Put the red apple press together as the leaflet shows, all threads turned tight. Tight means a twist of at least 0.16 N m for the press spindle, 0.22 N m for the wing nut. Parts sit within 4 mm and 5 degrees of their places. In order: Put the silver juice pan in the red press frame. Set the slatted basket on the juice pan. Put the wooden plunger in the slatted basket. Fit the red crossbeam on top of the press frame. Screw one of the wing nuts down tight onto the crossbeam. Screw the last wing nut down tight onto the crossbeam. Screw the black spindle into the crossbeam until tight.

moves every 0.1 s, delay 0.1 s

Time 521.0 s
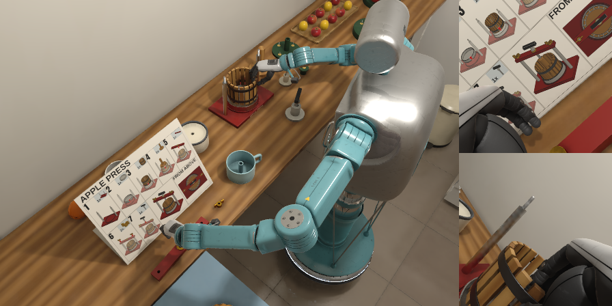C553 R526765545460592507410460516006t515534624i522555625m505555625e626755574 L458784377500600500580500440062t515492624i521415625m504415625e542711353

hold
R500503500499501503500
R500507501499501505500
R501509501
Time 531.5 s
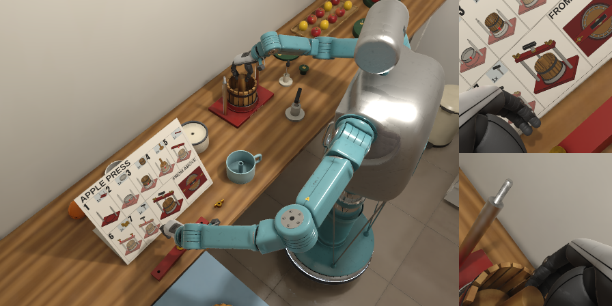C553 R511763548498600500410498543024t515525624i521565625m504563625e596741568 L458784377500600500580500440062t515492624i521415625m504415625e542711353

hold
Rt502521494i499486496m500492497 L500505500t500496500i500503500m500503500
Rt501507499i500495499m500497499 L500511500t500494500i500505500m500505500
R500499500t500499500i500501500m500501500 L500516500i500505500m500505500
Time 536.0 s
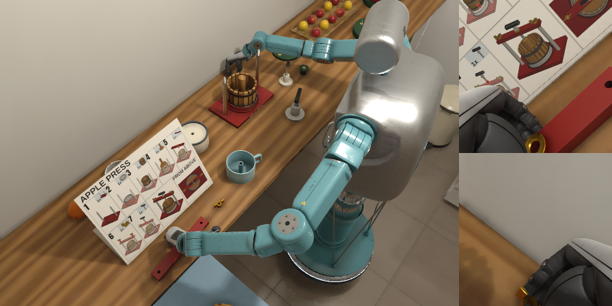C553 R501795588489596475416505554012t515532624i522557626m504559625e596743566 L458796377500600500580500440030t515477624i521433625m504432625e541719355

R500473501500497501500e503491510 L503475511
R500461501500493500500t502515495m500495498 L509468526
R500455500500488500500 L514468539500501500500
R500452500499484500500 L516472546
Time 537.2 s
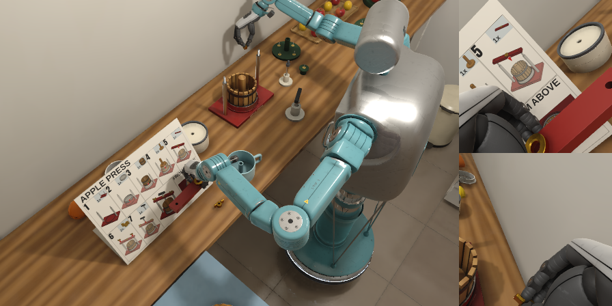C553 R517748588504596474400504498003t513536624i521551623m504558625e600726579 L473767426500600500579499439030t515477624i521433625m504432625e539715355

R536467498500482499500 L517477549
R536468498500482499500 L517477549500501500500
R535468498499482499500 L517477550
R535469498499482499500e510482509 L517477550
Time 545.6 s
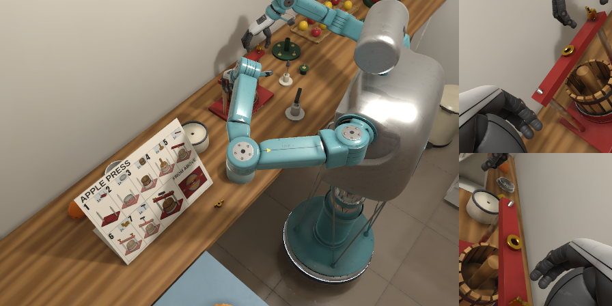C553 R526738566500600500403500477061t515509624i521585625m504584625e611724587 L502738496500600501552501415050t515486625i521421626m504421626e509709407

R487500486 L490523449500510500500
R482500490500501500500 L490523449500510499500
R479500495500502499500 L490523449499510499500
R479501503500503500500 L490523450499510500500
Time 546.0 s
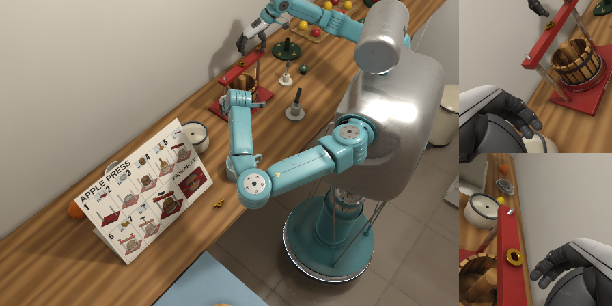C553 R520738561500600500402500478063t515506624i521585625m504584625e606723584 L499748474500600501539501408050t515486625i521421626m504421626e516714383

R481500511500503500500t501504501 L490523450500510500500
R488500519500503500500t500505501 L490523449500510500500
R496500523500503501500t499506501 L489523449499510500500
R506501523500503501500 L489524450499510500500
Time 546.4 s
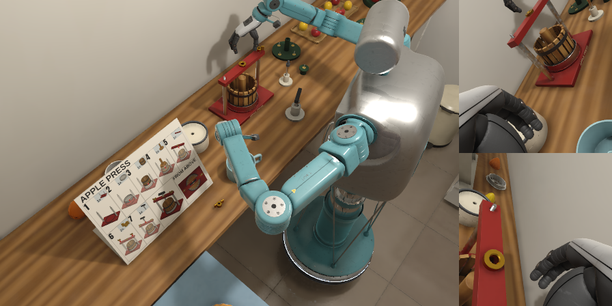C553 R514738566501600500402501482061t518508625i521585625m504584625e600721581 L495757452500600501525501403050t515486625i521421626m504421626e528713365

R515501519500503500500t497503500 L490524451500510500500
R520501509500503500500t496500499 L490525451500510500500
R522501500500503500500t496498499 L491528452499510500500
R519501491500502500500t497495499 L492533457499511500500
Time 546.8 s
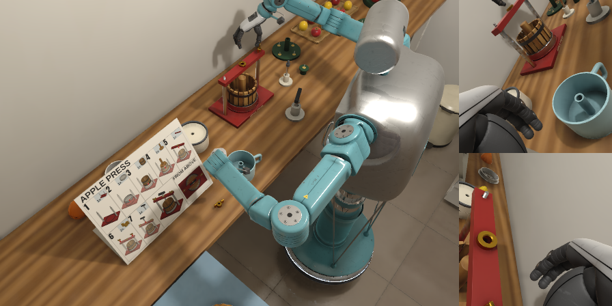C553 R519738572500600500401500487054t515516624i521585625m504584625e606722584 L491768431500600501512501401050t515486625i521421626m504421626e538709356

R513500484500502500500t499493500 L493536465499510501500
R503500479500503500500t501493500 L496533478500508501500
R495500479500503499500t502494500 L498527490500506500500
R486500484500503500500t504496500 L499515497
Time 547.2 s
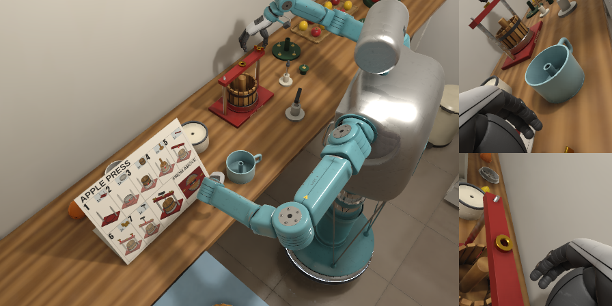C553 R524739566500600500400500491061t511509624i521585625m504584625e609724586 L489782419500600501499501400050t515486625i521421626m504421626e540710354

R480500490500503500500 L500506500
R478500500500503500500t505501501
R479500509500503500500t505504501
R486500518500503501500t503506501
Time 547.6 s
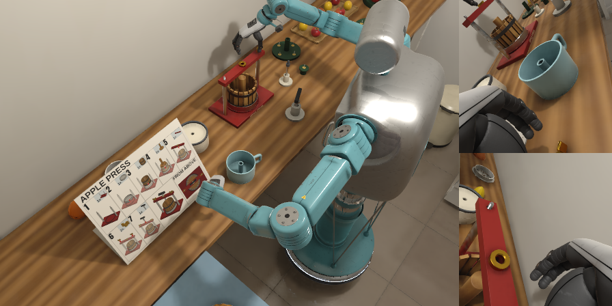C553 R516739563501600500400501495067t515502624i521585625m504584625e603723582 L489784418500600500497500400050t515486625i521421626m504421626e539712355

R494500522500503501500t501508500
R505500523500503500500t499508500
R513500520500502500500t497506500
R520501512500502500500t495503500
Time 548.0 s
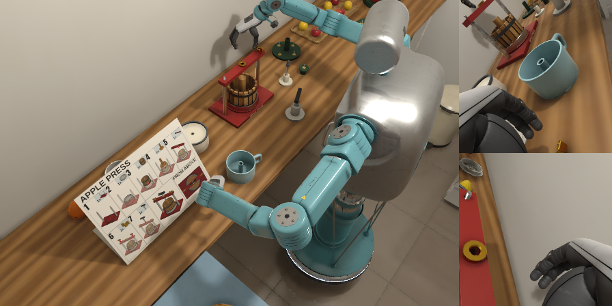C553 R515738571500600500400500500058t520511624i521585625m504584625e602722582 L489785418500600500497500400050t515486625i521421626m504421626e539712355

R523501503500503500500t494500500e521502511
R521502493500503500500t495497500
R515501484500503500500t497495500
R505501479t499493500
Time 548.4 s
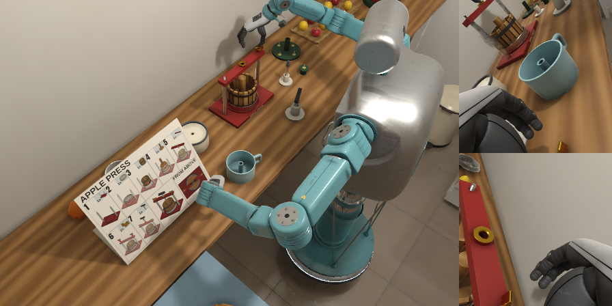C553 R523739572500600500400500504054t513515624i521585625m504584625e609723586 L489784418500600500497500400050t515486625i521421626m504421626e539712355

R496500479500502500500t501493500
R487500483500503500500t503494500
R481500489500503500500t504497500
R478500498500503500500t506500500
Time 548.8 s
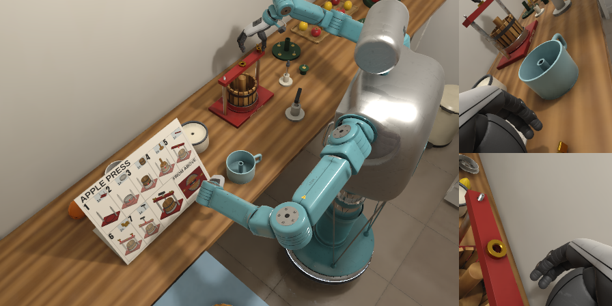C553 R521739565500600500400500508064t511506624i521585625m504584625e607723585 L489784418500600500497500400050t515486625i521421626m504421626e539712355

R479499508500503500500
R485499517500503500500t504505501
R493500522500503500500t502507501
R503500522500503501500t500508501
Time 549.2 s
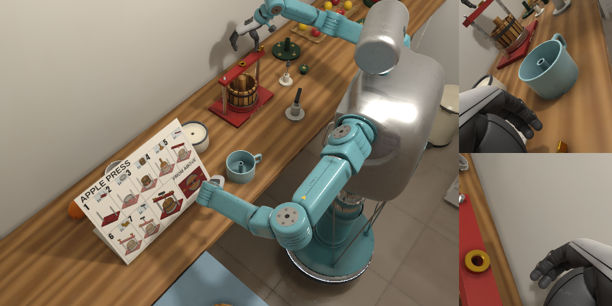C553 R514739568501600500401501512066t518504624i521585625m504584625e601722581 L489784418500600500497500400050t515486625i521421626m504421626e539712355

R512500520500503501500t497507500
R519501513500503500500
R523501504500503499500t495501499
R521502494500502499500t495498500
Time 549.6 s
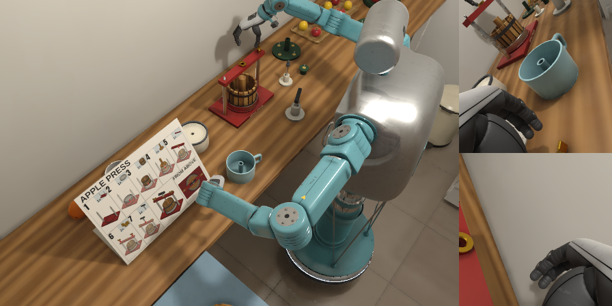C553 R519739575500600500401500517055t518515625i521585625m504584625e605722584 L489784418500600500497500400050t515486625i521421626m504421626e539712355

R517501486500502500500t496495500
R507501480500503500500t497493500
R498500479500503500500t500493500
R488500482500503500500t502493500
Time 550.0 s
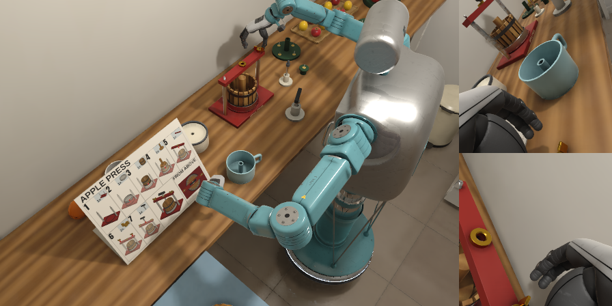C553 R524739569500600500402500521057t511512624i521585625m504584625e609724586 L489784418500600500497500400050t515486625i521421626m504421626e539712355

R482500487500503500500t504495500
R479500497500503500500t505498500
R479500507500503500500t505501500
R484500515500503500500t505504500
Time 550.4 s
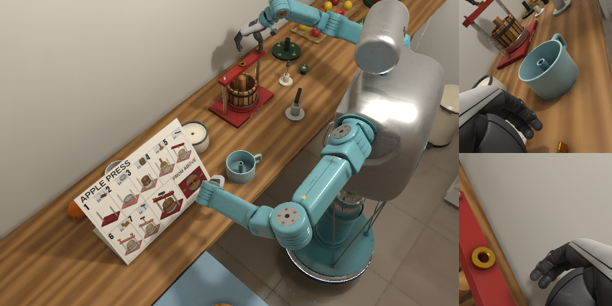C553 R517739566501600500403501525067t513503624i521585625m504584625e603723582 L489784418500600500497500400050t515486625i521421626m504421626e539712355

R491500521500503500500t503506501
R502500523500503501500t501507501
R511500521500503501500t498508501e514498509
R518500514501503500500t496506500
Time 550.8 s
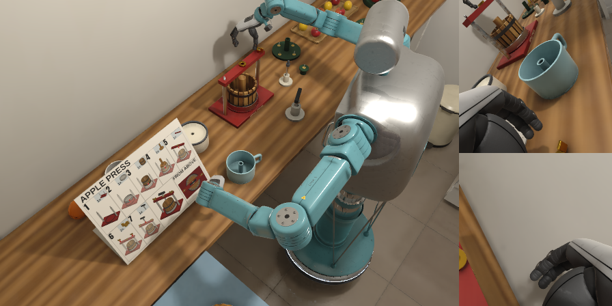C553 R515739574500600499404500529062t520508625i521585625m504584625e601722582 L489784418500600500497500400050t515486625i521421626m504421626e539712355

R522501506t495503500
R522502495500502500500t495500499
R518501487499503500500t495497500
R509500481500503500500t497495500
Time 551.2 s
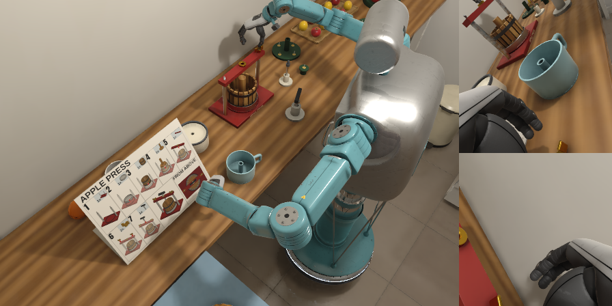C553 R523739575500600500406500533054t515516624i521585625m504584625e608723586 L489784418500600500497500400050t515486625i521421626m504421626e539712355

R500500478500503500500t499493500
R490501480500502500500t501493500
R485500486500502500500t503494500
R498501493t504497500
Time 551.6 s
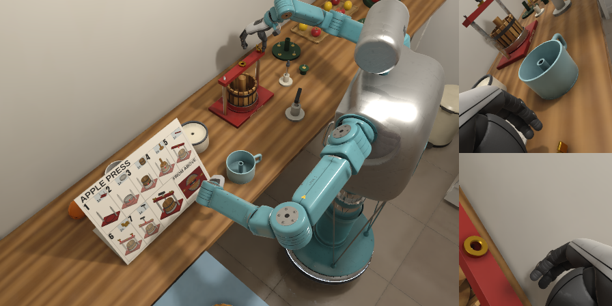C553 R522740567500600500407500536061t510508624i521585625m504584625e607724584 L489784418500600500497500400050t515486625i521421626m504421626e539712355

R514502498500501500500t506500500
R518502502
R513501502t501502500
Rt500502500
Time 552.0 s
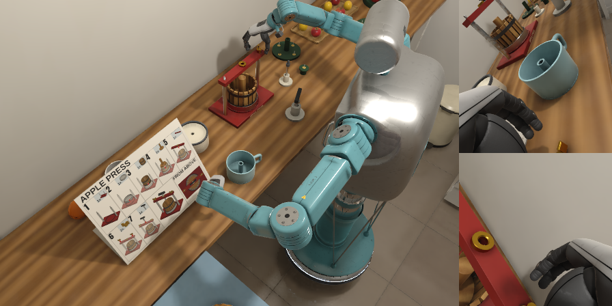C553 R527740567500600500407500538063t516507624i521585625m504584625e608725585 L489784418500600500497500400050t515486625i521421626m504421626e539712355

R501500500
hold
hold
R500501500500502500500t500506500i500494500m500494500
R500501500500504500500t500512500i500489500m500489500
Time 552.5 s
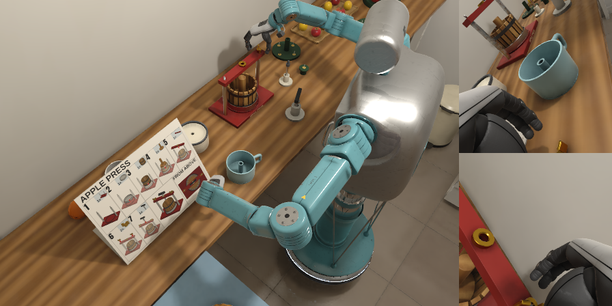C553 R527740567500600500407500538061t516509624i521585625m504584625e609725585 L489784418500600500497500400050t515486625i521421626m504421626e539712355

R500501500500506500500t500512500i500488500m500488500
R500500500500509500500t500511500i500488500m500488500
R499500500500520500500t499509500i500489500m500489500
R498500501500531499500t499509500i500495500m500495500
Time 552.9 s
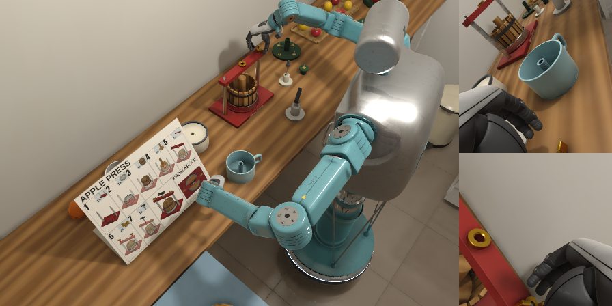C553 R528741567500600500411500546036t516521624i521572625m504572625e608725585 L489784418500600500497500400050t515486625i521421626m504421626e539712355

R498500501500537499500t500502500i500496500m500496500e477487490
R499500501500538500500t500498500i500499500m500499500e480475494
R499500502501535500500t503508498i499493499m500496499e482473494
R499500501501531500500t504518495i499489496m500493497e484470494
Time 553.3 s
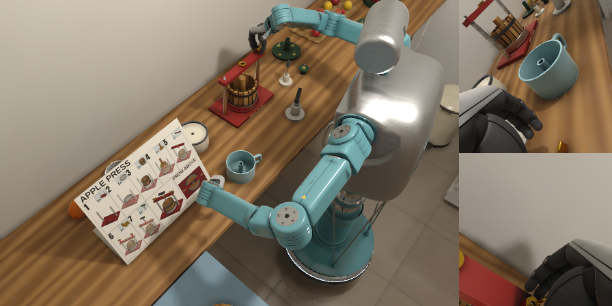C553 R527741568500600499443501582026t513525624i521565625m504566626e600720581 L489784418500600500497500400050t515486625i521421626m504421626e539712355

R500500501500529500500t506524493i499486495m500491497e486463494
R500500502500529500500t506520494i500492497e487460492
R500499502500529500500m500489496e486462488
R500499502500528500500t504513497i500494499m500492498e487467486
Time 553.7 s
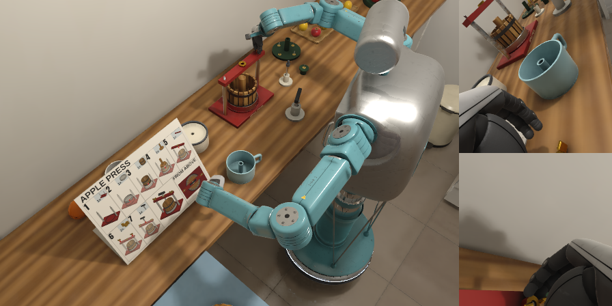C553 R527741568501600500483500599013t513532623i521557623m505563625e594706578 L489784418500600500497500400050t515486625i521421626m504421626e539712355

R500499502500522500500t504509498i500496499m500494498e488479487
R501499502500515500500t505506499i500499500m499495499e492488491
R501500501500511500500t506505499i500502500m499496498
R501499501500510500500t506503500i500503501m499497499e496492494
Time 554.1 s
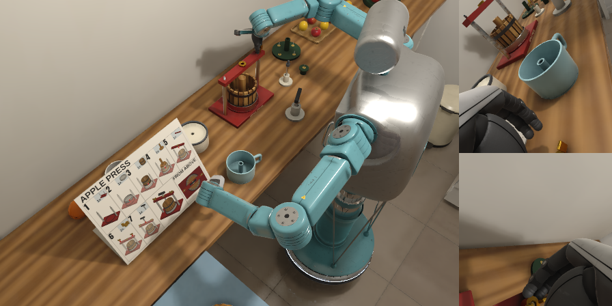C553 R527741569501600500515500599015t512530623i521556623m505564626e589696573 L489785418500600500497500400050t515486625i521421626m504421626e539712355

R501500500500510500500t506502500i500503501
R501500500500510500500t506501500i500503501m500497499e497492494
R501500500500510500500t505501500i500503501m500498499
R501500500500510500500t505501500e495494493
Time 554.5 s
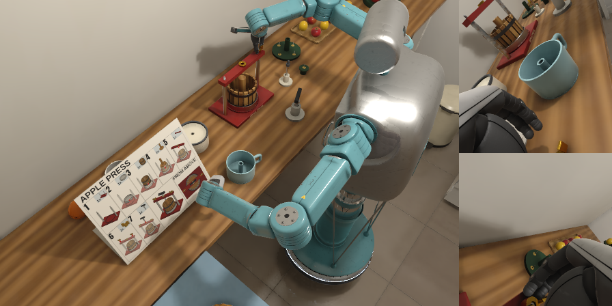C553 R527741569500600500528500596019t511528624i521559624m505564626e587693570 L489785418500600500497500400050t515486625i521421626m504421626e539712355

R501500499500510500500
R501500499500510500500t506501500i500501500e496494493
R501500499500510500500t505502500i500502500m499499499
R501500499500510500500e494495492
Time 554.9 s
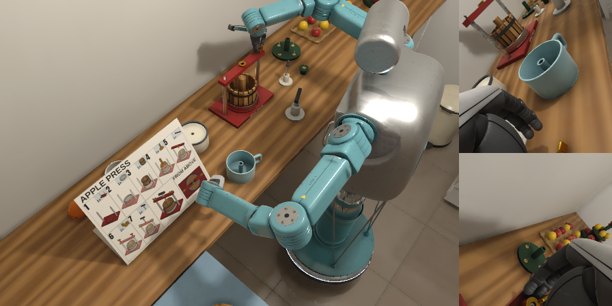C553 R527741569500600500541500591021t510527624i521561625m505565626e585691567 L489785418500600500497500400050t515486625i521421626m504421626e539711355

R502500499500510499500t506503500
R502500499500510499500t507506500i500498500m499498499e494495491
R502500499499510499500t508507499i500497499m499497499
R502500499499510500500t508508499e495496493
